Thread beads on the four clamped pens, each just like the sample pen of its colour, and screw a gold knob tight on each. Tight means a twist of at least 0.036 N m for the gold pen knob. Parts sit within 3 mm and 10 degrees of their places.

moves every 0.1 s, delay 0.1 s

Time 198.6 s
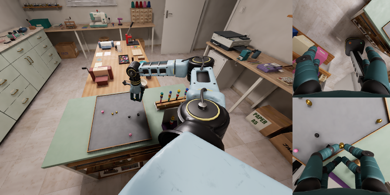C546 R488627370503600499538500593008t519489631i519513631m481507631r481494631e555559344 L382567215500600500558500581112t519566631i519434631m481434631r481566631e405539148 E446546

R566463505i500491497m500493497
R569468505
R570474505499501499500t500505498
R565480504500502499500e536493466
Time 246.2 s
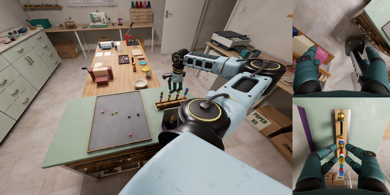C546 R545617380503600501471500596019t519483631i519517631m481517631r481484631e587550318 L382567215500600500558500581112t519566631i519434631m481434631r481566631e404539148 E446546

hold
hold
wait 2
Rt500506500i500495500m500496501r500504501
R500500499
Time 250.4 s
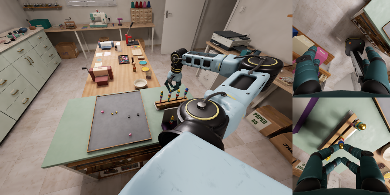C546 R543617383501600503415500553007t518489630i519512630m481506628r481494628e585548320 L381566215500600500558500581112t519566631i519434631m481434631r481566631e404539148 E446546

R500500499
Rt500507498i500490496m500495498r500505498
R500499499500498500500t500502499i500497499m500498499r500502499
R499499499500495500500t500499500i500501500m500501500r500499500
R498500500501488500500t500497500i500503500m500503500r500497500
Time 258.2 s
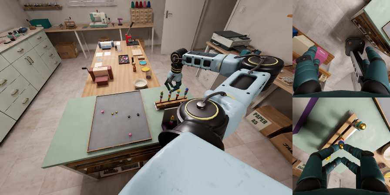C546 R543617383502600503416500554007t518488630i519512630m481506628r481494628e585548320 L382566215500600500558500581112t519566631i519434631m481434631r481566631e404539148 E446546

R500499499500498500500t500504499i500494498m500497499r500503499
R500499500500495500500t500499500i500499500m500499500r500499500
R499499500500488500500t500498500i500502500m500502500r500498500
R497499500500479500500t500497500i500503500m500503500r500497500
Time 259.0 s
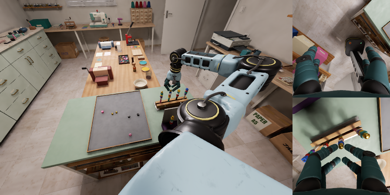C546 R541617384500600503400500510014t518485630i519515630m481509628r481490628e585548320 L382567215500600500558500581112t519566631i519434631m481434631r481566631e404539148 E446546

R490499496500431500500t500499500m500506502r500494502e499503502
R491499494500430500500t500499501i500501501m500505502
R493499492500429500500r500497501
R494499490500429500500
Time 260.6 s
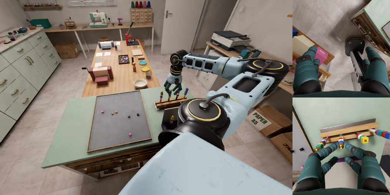C546 R541616374500600497599500517018t518483631i519517631m481516631r481484631e587549317 L382566215500600500558500581112t519566631i519434631m481434631r481566631e404539148 E446546

R510500505500429500500
R508499507500430500500
R506499507500435500500e499502502
R504499507500442500500e499503502
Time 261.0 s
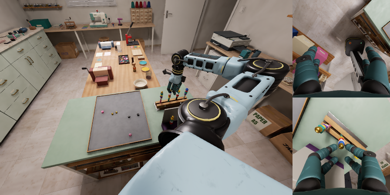C546 R544617377503600498552500585018t518483631i519517631m481516631r481484631e587549317 L382567215500600500558500581112t519566631i519434631m481434631r481566631e404539148 E446546

R503499506501453500500e499504502
R501499505500464500500
R501500502500478500500
hold
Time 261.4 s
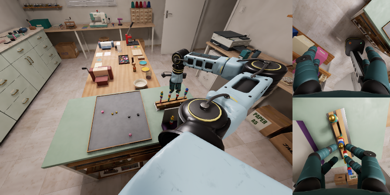C546 R545617379503600500500500600018t518483631i519517631m481516631r481484631e587550317 L382567215500600500558500581112t519566631i519434631m481434631r481566631e404539148 E446546

hold
R500499499
hold
Rt500506500i500495500m500495500r500504500
R501500499
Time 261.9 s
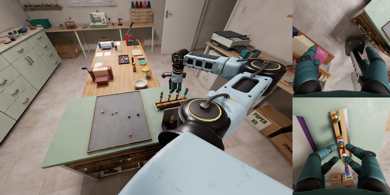C546 R545617379503600500495500600018t518484631i519517631m481516631r481484631e587550317 L382567215500600500558500581112t519566631i519434631m481434631r481566631e404539148 E446546

Rt500506499i500495500m500495500r500504500
Rt500501499i500495500m500495500r500504500
Ri500499500m500495500r500504500
Rm500495500r500504500
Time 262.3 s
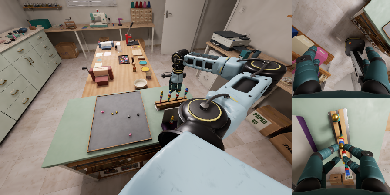C546 R545617379503600500495500600010t518487631i519513632m481510631r481489631e587550318 L382567215500600500558500581112t519566631i519434631m481434631r481566631e404539148 E446546

Ri500500499m500495500r500504500
Rr500504500
Rr500504500
Rt500505498i500491497m500493496r500506497
R500500499500502500500t500510496i500484494m500485492r500513493
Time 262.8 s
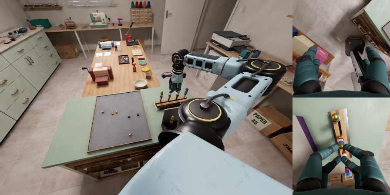C546 R545617379503600500495500600011t518487631i519514631m481506632r481493631e587550317 L382567215500600500558500581112t519566631i519434631m481434631r481566631e404539148 E446546

R500500498500509500500t500514494i500478490m500479488r500519489
R500499496500518500500i500480490
R500499494500532500500m500481489
R499499492500543500500
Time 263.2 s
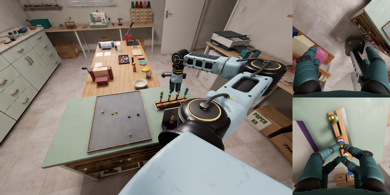C546 R545617379504600499508500600007t518488630i519511631m481504630r481494630e587550317 L382567215500600500558500581112t519566631i519434631m481434631r481566631e404539148 E446546

R497499491500554500500e502501497
R495499491500561500500e503502496
R494499491500565500500e501503499
R492499492500567500500
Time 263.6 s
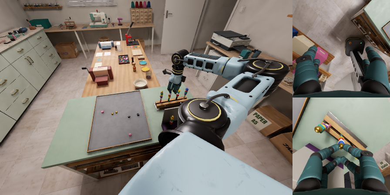C546 R544617376502600497568500574006t518489630i519511631m481504630r481494630e587550317 L382567215500600500558500581112t519566631i519434631m481434631r481566631e404539148 E446546

R491500494500567500500
R490500496500567500500
R490499499500567500500e498501503
R490499501500568500500e498501503
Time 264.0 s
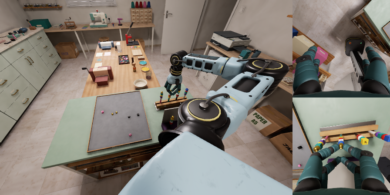C546 R541617374500600496600500502006t518489630i519511631m481504630r481494630e587549317 L381567215500600500558500581112t519566631i519434631m481434631r481566631e404540148 E446546

R490499503500568500500e497503505
R491499505500567500500e496501506
R493500507500567500500e496501506
R494500508500567500500e497499504
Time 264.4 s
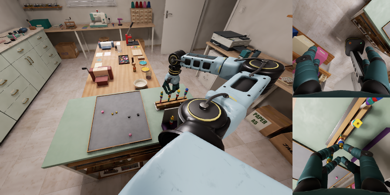C546 R537617376497600497569500428006t518489630i519511631m481504630r481494630e586550318 L381567215500600500558500581112t519566631i519434631m481434631r481566631e404539148 E446546

R496499509500567500500e497500504
R498499509500567500500e497500504
R501499510500567500500e498501503
R503500509500567500500e498500503
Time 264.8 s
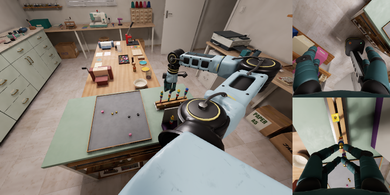C546 R536617379496600500495500400006t518489630i519511631m481504630r481494630e585549320 L381566215500600500558500581112t519566631i519434631m481434631r481566631e404539148 E446546

R505500509500567500500e499499501
R506500507500567500500e499498501
R508499506500567500500e500499500
R509499504500567500500e500499500
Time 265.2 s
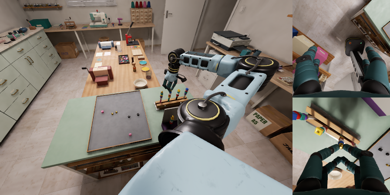C546 R537617383497600502424499435006t518489630i519511631m481504630r481494630e584549321 L381566215500600500558500581112t519566631i519434631m481434631r481566631e404539148 E446546

R510499502500563500500e500499500
R509500501500556500500e500499500
R507499500500545500500e500499500
R506499499500534500500
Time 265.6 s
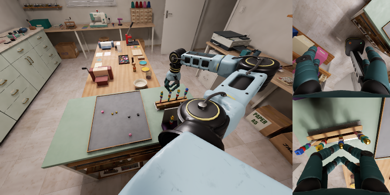C546 R541617384500600503400499503006t518489630i519511631m481504630r481494630e585549321 L381567215500600500558500581112t519566631i519434631m481434631r481566631e404540148 E446546

R503499499500520500500
R502500499
hold
hold
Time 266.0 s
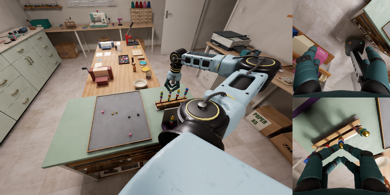C546 R542617384500600503403500526006t518489630i519511631m481504630r481494630e585549320 L381567215500600500558500581112t519566631i519434631m481434631r481566631e404539148 E446546

R500499499t501509496i500485493m500485492r500514493
R500497499t500503499i500495498m500495498r500505498
R500490499t500499500i500501500m500501500r500499500
R498482498501499500500t500497500i500503500m500503500r500497500
R487477495501493500500t500495500i500506500m500505500r500495500
R471478491500485500500t500494500i500507500m500512500r500490500
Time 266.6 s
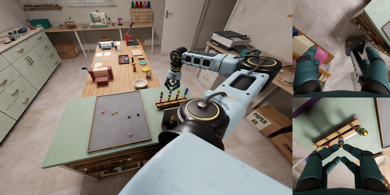C546 R541614383500600503403499526009t518487630i519512630m481506631r481492631e585548320 L382567215500600500558500581112t519566631i519434631m481434631r481566631e404539148 E446546

R452487486500474500500r500491500
R437497482500466499500m500508500r500493500
R428506479500461500500m500504500
R426511478500460500500
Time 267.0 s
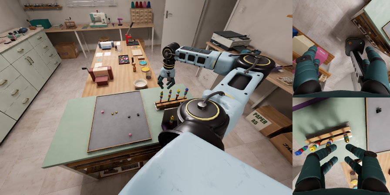C546 R527609380500600504400500499021t518482630i519518631m481517631r481482631e582549324 L381567215500600500558500581112t519566631i519434631m481434631r481566631e404539148 E446546

R426514478500460501500
R426517478500460501500t501499501i500501501m500501500
R427519478500460501500
R427522479500460500500
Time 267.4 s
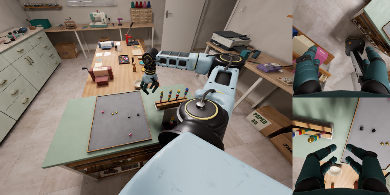C546 R501614373499600503412500453022t518481631i519519631m481519631r481481631e570553336 L382567215500600500558500581112t519566631i519434631m481434631r481566631e405539148 E446546

R428524479500461501500
R428526479500461501500e439519521
R430529479500462501500
R430529481501462501500
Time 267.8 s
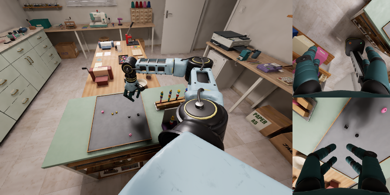C546 R475622365498600501444500417023t519480631i519520631m481519631r481481631e551560345 L382567215500600500558500581112t519566631i519434631m481434631r481566631e405539148 E446546

R431531481501462501500
R433533481501463501500
R440534483501467501500
R450533485501473501500
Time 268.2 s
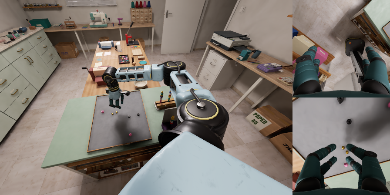C546 R451633359497600500487499401023t519480631i519520631m481519631r481481631e527567347 L382566215500600500558500581112t519566631i519434631m481434631r481566631e405539148 E446546

R467530490501482502500
R481525494501490502500
R493516498
R499507500501498501500
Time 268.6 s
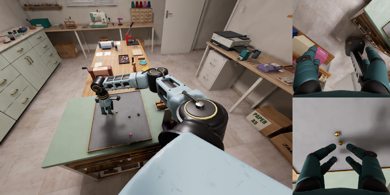C546 R437644355497600499513499401023t519480631i519520631m481519631r481481631e513572344 L382566215500600500558500581112t519566631i519434631m481434631r481566631e405539148 E446546

R501502501
hold
hold
hold
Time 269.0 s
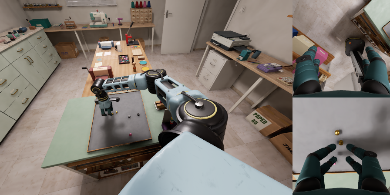C546 R436646355496600500515500401023t519480631i519520631m481519631r481481631e512573343 L382566215500600500558500581112t519566631i519434631m481434631r481566631e405539148 E446546

hold
R502499500
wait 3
R501500500
R501502500
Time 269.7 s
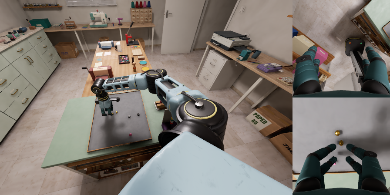C546 R436646355496600500515500401023t519480631i519520631m481519631r481481631e512573343 L382566215500600500558500581112t519566631i519434631m481434631r481566631e405539148 E446546

R501504500
R501506500
R501506500
R501506500
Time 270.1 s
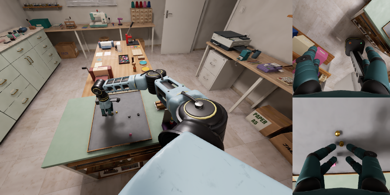C546 R436647355496600500515500401023t519480631i519520631m481519631r481481631e512573343 L382566215500600500558500581112t519566631i519434631m481434631r481566631e405539148 E446546

R501506500
R501505500
R501504499
R501504499
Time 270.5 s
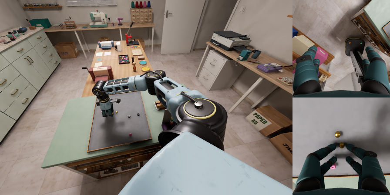C546 R436649355496600500515500401023t519480631i519520631m481519631r481481631e512574343 L382566215500600500558500581112t519566631i519434631m481434631r481566631e405539148 E446546

R501503499
R501503500
R501499500
hold
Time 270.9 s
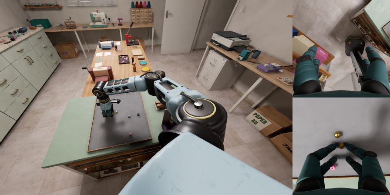C546 R436650355496600500515500401023t519480631i519520631m481519631r481481631e511575343 L382566215500600500558500581112t519566631i519434631m481434631r481566631e405539148 E446546

hold
Ri500499499
hold
hold
R501500498500501500500t500506500i500496500m500495500r500504500
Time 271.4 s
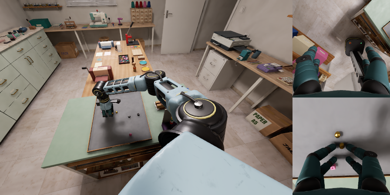C546 R436650355496600500515500401022t519480631i519519631m481519631r481481631e511575343 L382566215500600500558500581112t519566631i519434631m481434631r481566631e405539148 E446546

hold
Rt500506500m500495500r500504500
Rt500506499i500496500m500495500r500504500
Rt500506499i500496500m500495500r500504500
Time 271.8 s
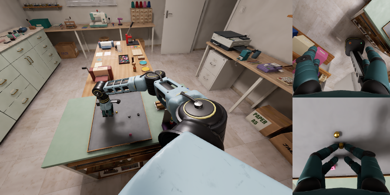C546 R436650355496600500514500401013t519487631i519515631m481515631r481485631e511575343 L382566215500600500558500581112t519566631i519434631m481434631r481566631e405539148 E446546

Rt500503500i500496500m500495500r500504500
Rt500499500i500501500m500495500r500504500
Rm500495500r500504500
Rm500495500r500504500
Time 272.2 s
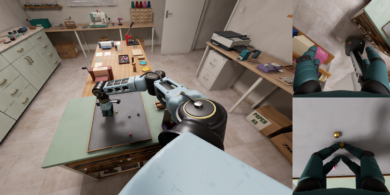C546 R436650355496600500514500401011t519488631i519515631m481509631r481489631e511575343 L382566215500600500558500581112t519566631i519434631m481434631r481566631e405539148 E446546

Rr500504500
Rr500504500
Rt500502499i500497499m500497498r500503499
Rt500506498i500492497m500491496r500507496
Ri500491497r500508496
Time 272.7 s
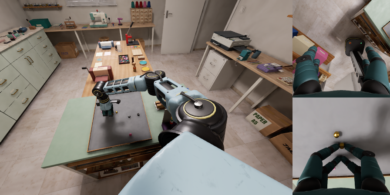C546 R436650355496600500514500401011t519488631i519515631m481506632r481492631e511575343 L382566215500600500558500581112t519566631i519434631m481434631r481566631e405539148 E446546

hold
Rr500507497
hold
R501498499
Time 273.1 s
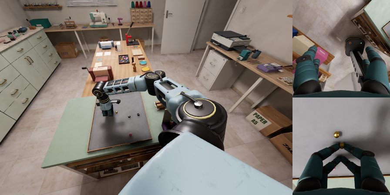C546 R436650355496600500514500401008t519490631i519514630m481505631r481493631e511575342 L382566215500600500558500581112t519566631i519434631m481434631r481566631e405539148 E446546

R502491499
R504481500500499500500
R514472501500493500500
R528466501499486500500
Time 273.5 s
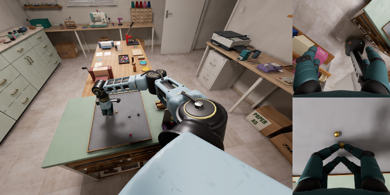C546 R437646355496600500515500401008t519490631i519514630m481505631r481493631e512574343 L382566215500600500558500581112t519566631i519434631m481434631r481566631e405539148 E446546

R549467501499477499500
R565471501499469499500
R574474502500464499500
R577475502500462499500
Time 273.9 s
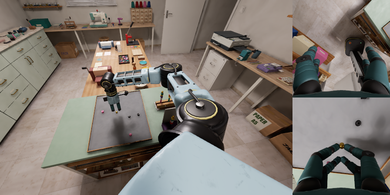C546 R454635355496600499542501409008t519490631i519514630m481505631r481493631e528568347 L382566215500600500558500581112t519566631i519434631m481434631r481566631e405539148 E446546

R578476502499462499500
R578476502499462499500
R578476503499461499500
R578476504499461499500
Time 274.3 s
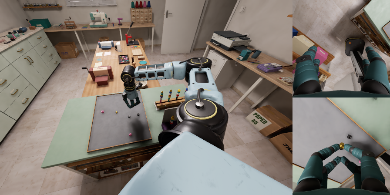C546 R480627356497600498578501437008t519490631i519514630m481505631r481493631e553560344 L382566215500600500558500581112t519566631i519434631m481434631r481566631e405539148 E446546

R579478506499461499500
R578478508499461499500
R578479510499461499500e548484456
R578480512499461499500e541486455
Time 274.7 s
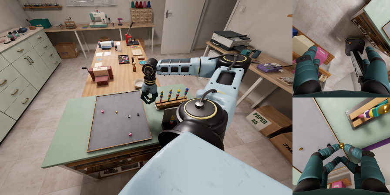C546 R507619359499600497598501480008t519490631i519514630m481505631r481493631e575551332 L382566215500600500558500581112t519566631i519434631m481434631r481566631e404539148 E446546

R577481515499461499500e534490457
R577483519500460499500
R576484523500461499500
R575486527500461499500
